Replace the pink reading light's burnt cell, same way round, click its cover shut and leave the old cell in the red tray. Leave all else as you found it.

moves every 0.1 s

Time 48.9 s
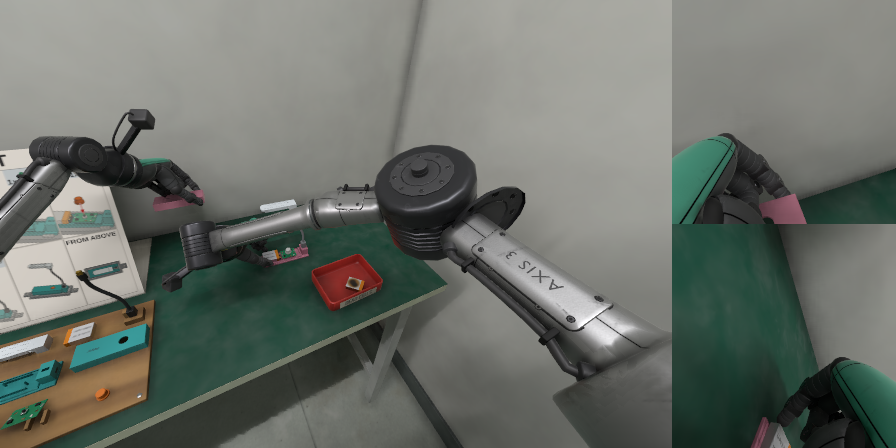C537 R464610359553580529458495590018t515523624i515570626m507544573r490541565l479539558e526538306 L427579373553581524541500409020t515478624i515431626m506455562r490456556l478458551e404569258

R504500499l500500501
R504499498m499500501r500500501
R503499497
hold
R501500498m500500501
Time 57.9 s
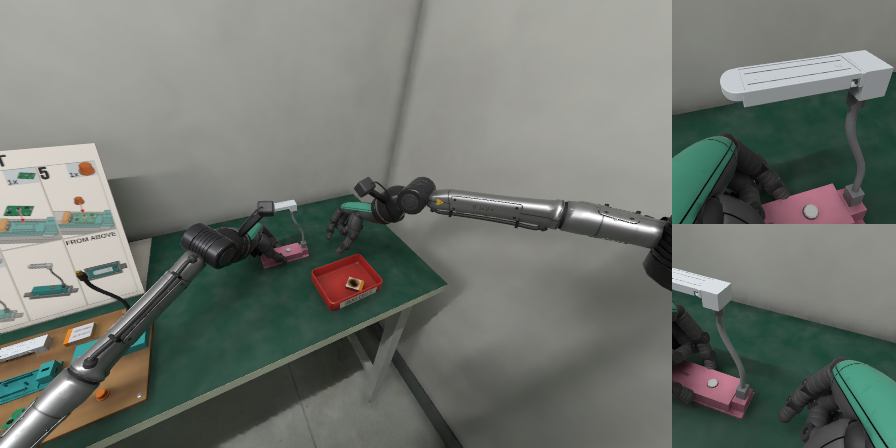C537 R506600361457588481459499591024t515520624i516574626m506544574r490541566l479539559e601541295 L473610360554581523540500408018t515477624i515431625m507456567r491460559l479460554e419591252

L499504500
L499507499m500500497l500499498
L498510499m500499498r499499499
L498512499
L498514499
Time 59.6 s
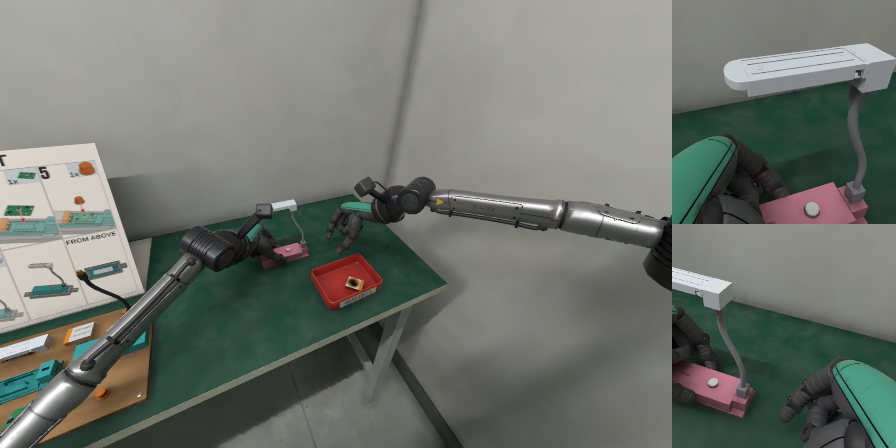C537 R506600361457588481459499591024t515520624i516574626m506544574r490541566l479539559e601541295 L473610361554581524539501408019t517477624i515431625m507454562r490458556l478458551e418591251

L500498500
L500496500499500500500
hold
L501497500
hold
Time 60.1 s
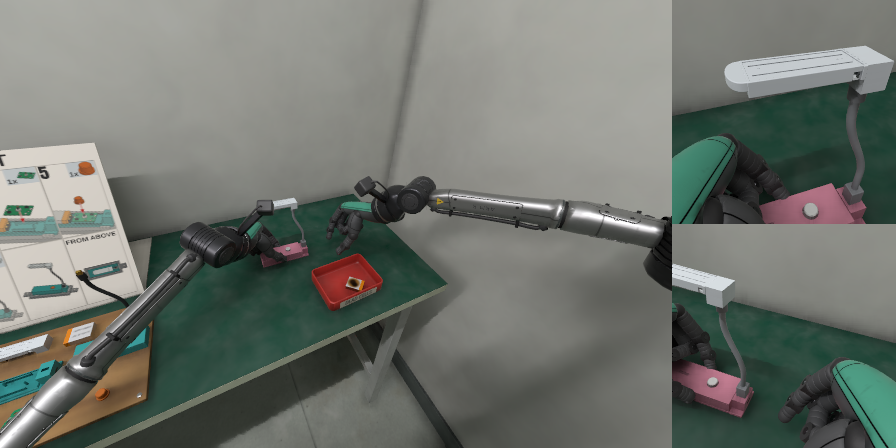C537 R506600361457588481459499591024t515520624i516574626m506544574r490541566l479539559e601541295 L473609360554581523539500408019t516477624i514431625m507455562r490458556l478458551e418590252

hold
hold
L500501500
L500503500t504469489i506532487
Lt501489498i502512498
R500500500 Lt500501500i500499500
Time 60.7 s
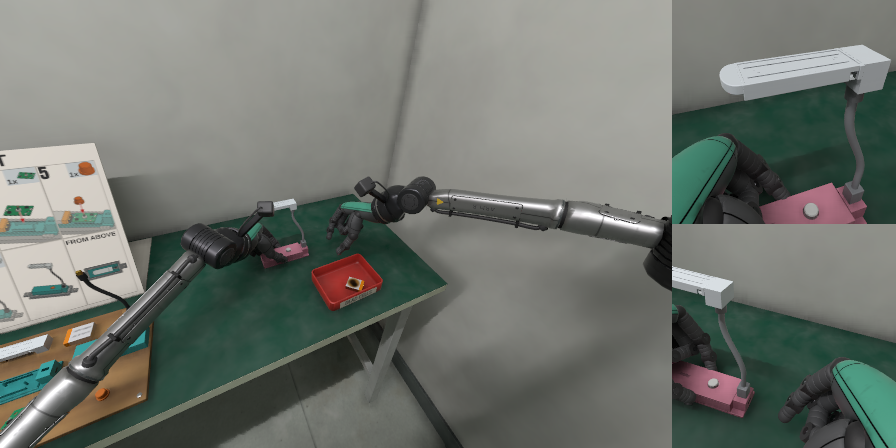C537 R506600361457588481459499591024t515520624i516574626m506544574r490541566l479539559e601541295 L473610361554581523539500408021t516478624i514431625m507455562r490458556l478458551e418590252

Li500498500
Lt500501500i500498500
Lt500501500i500498500
Lt500505500i500495500m500501502r500501502l500501501
Lt499507500i500493500m500502506r500503503
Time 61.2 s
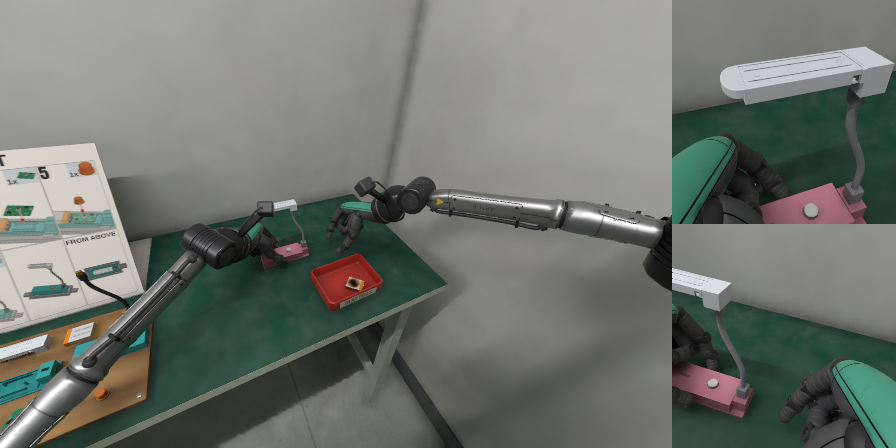C537 R506600361457588481459499591024t515520624i516574626m506544574r490541566l479539559e601541295 L473610361554581523539500408027t516482624i514426626m507455563r490458557l478458551e418590252

Lt499504500i500495500m500502507r500502506l501502505
Lm500501507l501501503
L499500499t500499500i501500500m500500506l501501506
L498498499r500500502l500501504
L495496498t500499500r500500502l500501504
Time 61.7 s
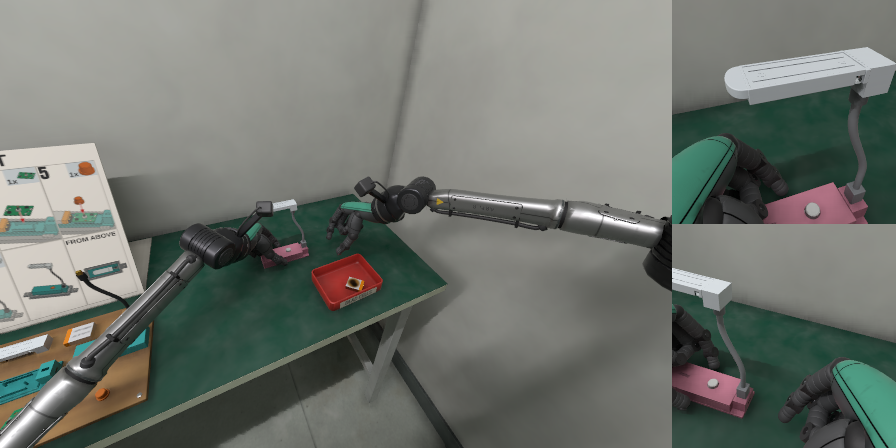C537 R506600361457588481459499591024t515520624i516574626m506544574r490541566l479539559e601541295 L473609360554581523539500408030t515485624i515422626m507457573r490460563l478461558e418590252

L489493495m500500501r500500502l500500502
L483490492r500500502
L477486489r500500502
L473484487500500501500
L470480484499500502500
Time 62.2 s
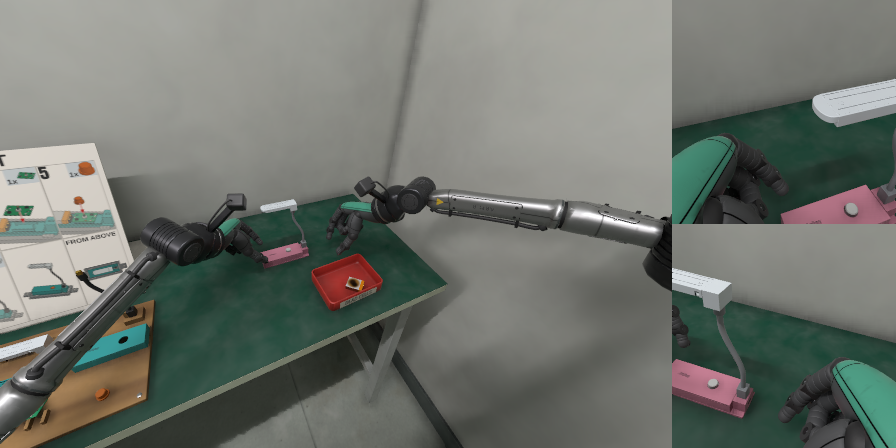C537 R506600361457588481459499591024t515520624i516574626m506544574r490541566l479539559e601541295 L462603355553581523540501408030t515485624i515422626m506457574r490460566l478461559e411589247

L470477483498500504500e476488490
L474475484497500505500
L480477486497500505500
L487482489498501504500
L491489493499501503500
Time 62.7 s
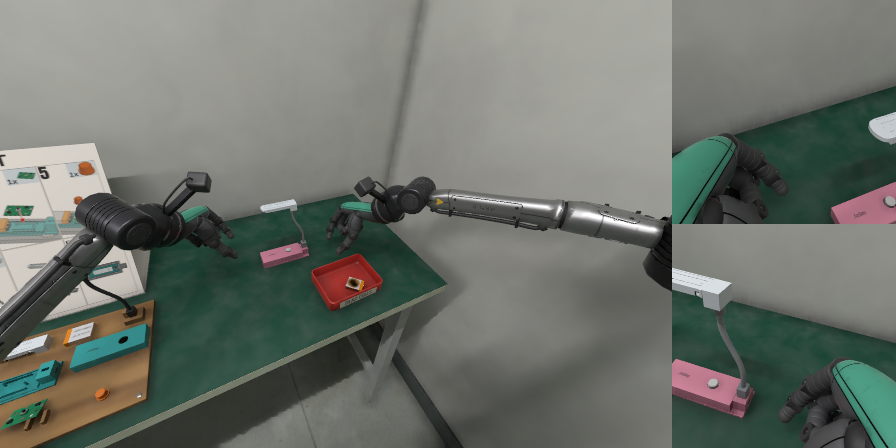C537 R506600361457588481459499591024t515520624i516574626m506544574r490541566l479539559e601541295 L451593348547586521540500408030t515485624i515422626m507457574r490460566l478461559e402584244

L496495497499500501500
hold
hold
hold
hold
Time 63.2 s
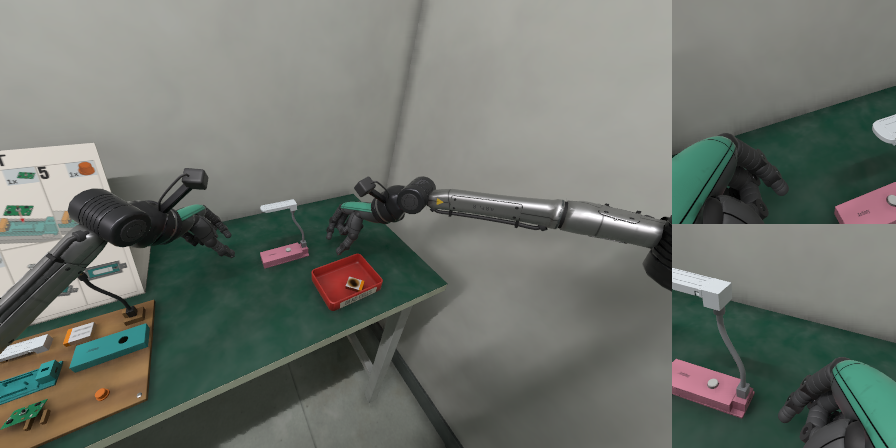C537 R506600361457588481459499591024t515520624i516574626m506544574r490541566l479539559e601541295 L450592348546586520540500408030t515485624i515422626m506457574r490460566l478461559e401583244

hold
hold
hold
hold
hold
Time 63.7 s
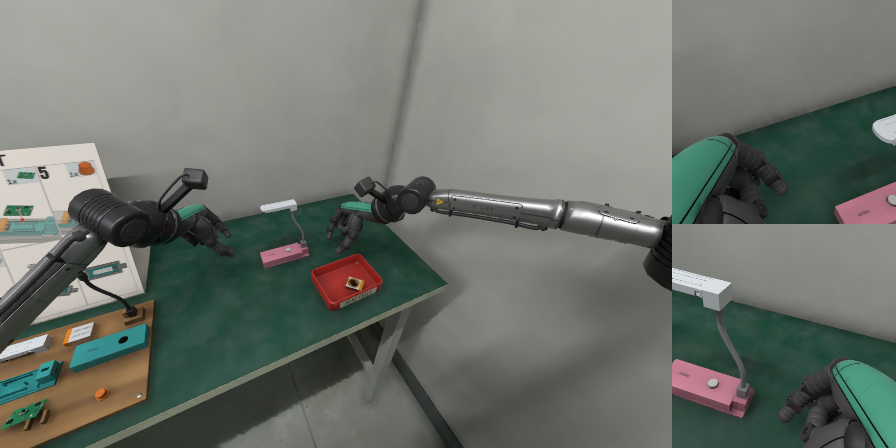C537 R506600361457588481459499591024t515520624i516574626m506544574r490541566l479539559e601541295 L450592348546586520540500408030t515485624i515422626m506457574r490460566l478461559e401583244

done
